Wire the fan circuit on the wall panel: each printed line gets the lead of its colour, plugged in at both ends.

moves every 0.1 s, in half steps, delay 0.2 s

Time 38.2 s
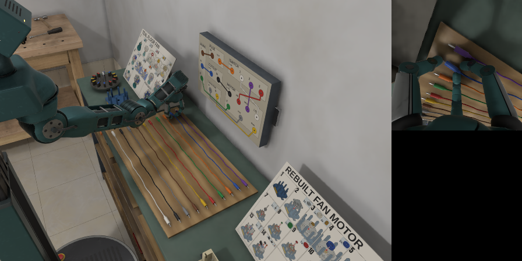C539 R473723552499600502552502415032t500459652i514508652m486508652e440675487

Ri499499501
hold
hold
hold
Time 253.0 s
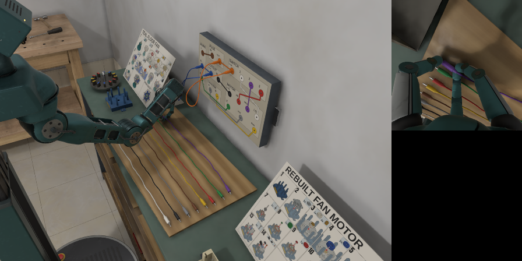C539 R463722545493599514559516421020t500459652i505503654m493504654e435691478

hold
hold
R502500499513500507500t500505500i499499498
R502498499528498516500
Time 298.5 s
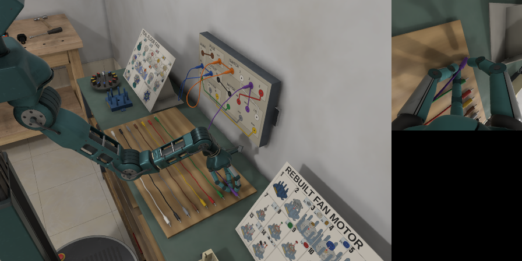C539 R533722437541581458468470410012t500495654i528516653m494503655e443693436

R498500501481500480500
Rt500503499i496497500m505497498
Rt500505499i495497500m507496498
Rm507496498
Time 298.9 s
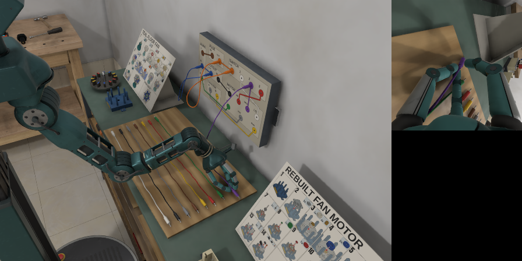C539 R533722437554565446462462416010t500494653i523513653m493504654e435698439

Ri495497500
Rt500505498i495497500
Ri495497500
Ri495497500
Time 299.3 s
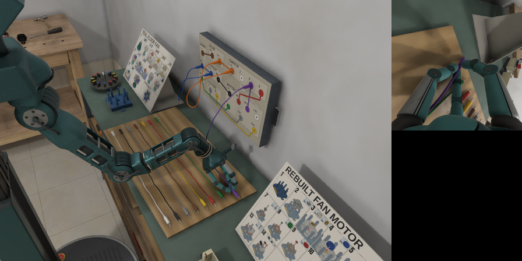C539 R533722437554565446462462416006t500495654i518510653m493504656e435699439

Ri495497500
Ri495497500
R500494500i498499499
R496486498t500509496i493496496m512493493
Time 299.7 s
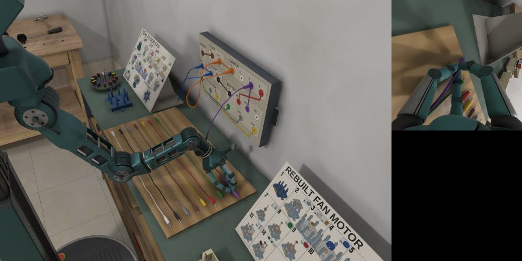C539 R533722437554565446462462416001t500495654i513507653m493504655e435699439

R492476496t500510495i491495495m514492492
R491470495t500511494i491495495m515491491
R493474495t500511494i490494494m516491490
hold
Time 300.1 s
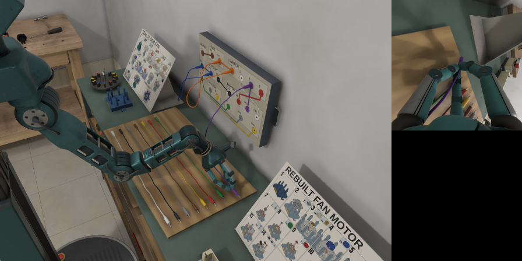C539 R532718437554565446462462416000t500496654i512507653m494504655e435699439

hold
R500500500t500511494
hold
hold
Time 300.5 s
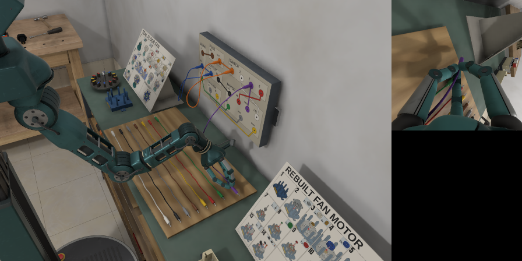C539 R531716436554565446462462416000t500497654i511506652m494504655e435698439

R498498501504500505500i491495495
R500496503508500509500t500509495i493496496m514492492
R501494502514500514500
R500494503518500519500
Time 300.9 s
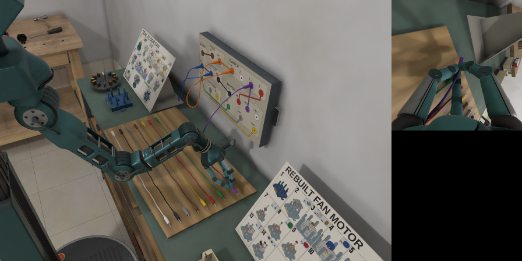C539 R531715437552567447463463415000t500497654i511506652m493504655e435698439

R500490503522500524500i492495496m515491491
R500490503525500524500t500511494i491495495m516491490
R499490506526500525500i490494494m517490489
R499490506526500525500i490494495
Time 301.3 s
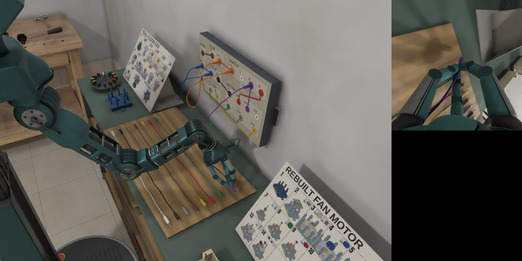C539 R531714438542580458468470410000t500497654i511506652m493504656e442694437

R500490503523500525500
R500492503519500520500m517490490
R500494503514500514500t500509495i493496496m515491491
R500496503510500510500t500509496m514492492
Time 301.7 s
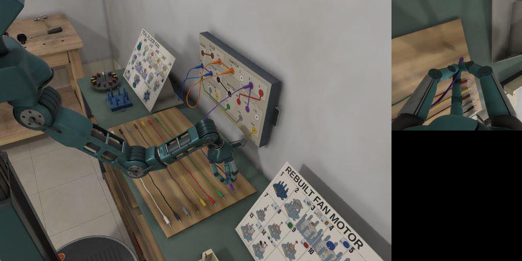C539 R530713439527592473472481406000t500497653i511506652m494504655e450686433

R500498500507500505500m514492492
R500500500503500503500t500510495i492495496m515491491
Rt500508496i493496497m514492492
hold
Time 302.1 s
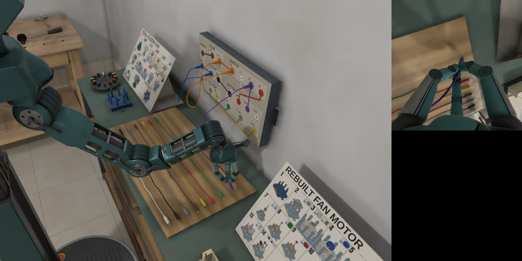C539 R530712439521596480473486405000t500497654i511506652m494504656e453683431

Ri493496496
Rt500509495
hold
hold
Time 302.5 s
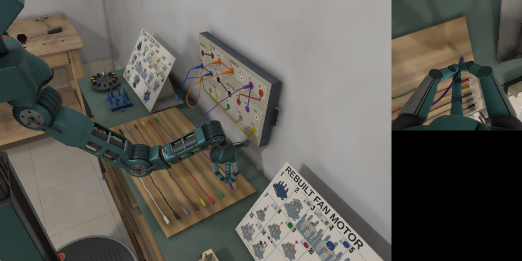C539 R530712439521596480473486405000t500497654i511506653m494504656e454683431

R502506499
R503510497i492495496m515491491
R502508496t500510494i491495495m516491490
Rt500511494i490494494m516491489
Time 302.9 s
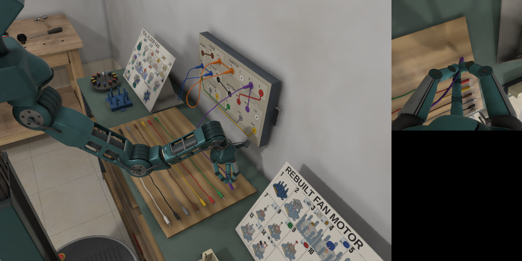C539 R530713439521596480473486405000t500497654i511506652m493504656e454683431

hold
Ri490494495
Rt500508496i493496497m513492492
hold
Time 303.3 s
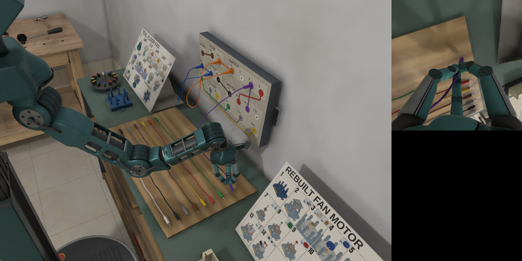C539 R531713439521596480473486405000t500497653i511506652m494504655e454683431

hold
hold
hold
hold
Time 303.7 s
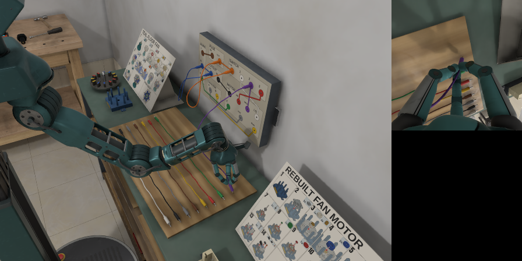C539 R531713439521596480473486405000t500497654i511506652m494504655e454683431

R489488496500498497500
R478476489502494496500
R470464485504488492500
R471456487504482486500
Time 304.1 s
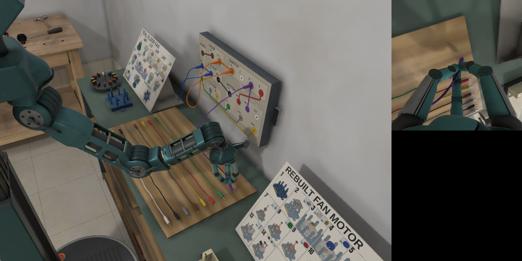C539 R529712438523595480474486405000t500497654i511506652m494504655e453683431

R476452496506478482500
R483448504508474478500
R489448509508472478500
R493448513508474478500
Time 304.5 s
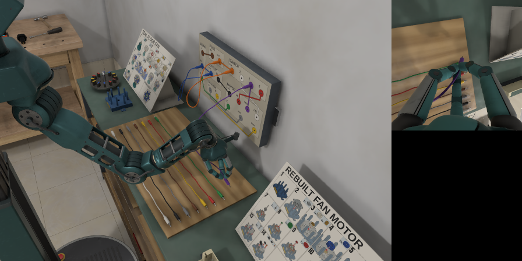C539 R524702437535593487486492401000t500497654i511506652m494504655e449687428

R497448518507474477500
R496452521505474475500
R498454523507474474500
R496454524507476474500
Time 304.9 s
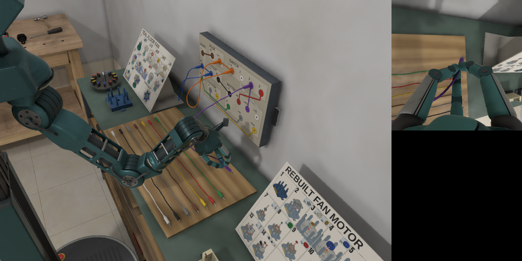C539 R523691441553585500505497400000t500497654i511506652m494504655e448689425

R493454523507476474500
R492454525507476474500
R490454523506476472500
R489454524506476472500
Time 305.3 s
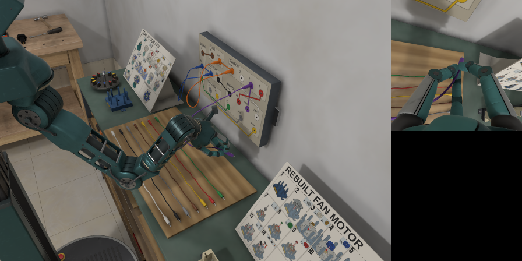C539 R523681446567573514522499402000t500497654i511506652m494504655e447690424

R486458524506478472500
R486460527506478472500
R488462530505478471500
R494466533506480469500
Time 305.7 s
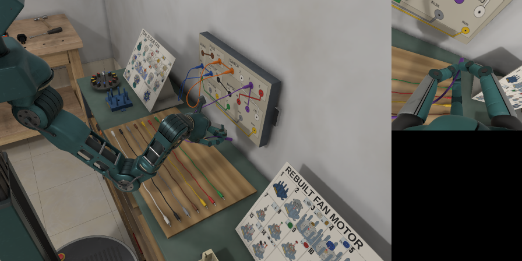C539 R521671452577557529538496407000t500497654i511506652m494504655e445691422

R503472539506480469500
R514480540506480472500
R524488540504482473500
R529494539504486476500
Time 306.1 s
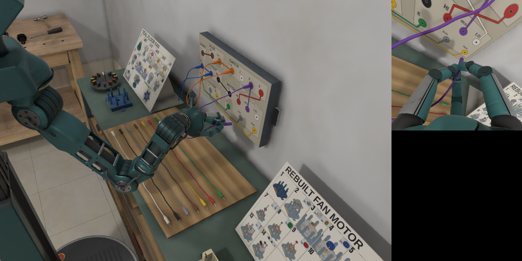C539 R521664460582538542550489414000t500497654i511506652m494504655e443693423

R529498536503490485500
R524498527502494493500
R515498516500498497500
hold
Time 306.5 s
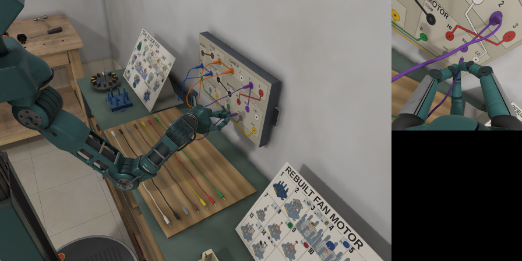C539 R527662467582526551556484419000t500497654i511506652m494504655e443693425

hold
hold
hold
hold
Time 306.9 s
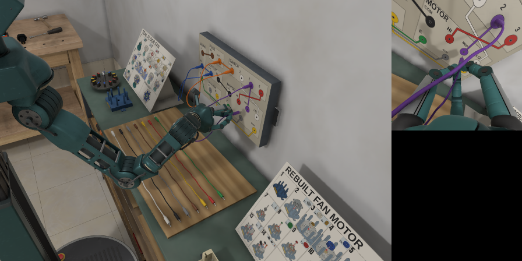C539 R528662469582525551556483419000t500497654i511506652m494504655e445692426

hold
R513500507
R524498514
R524498514
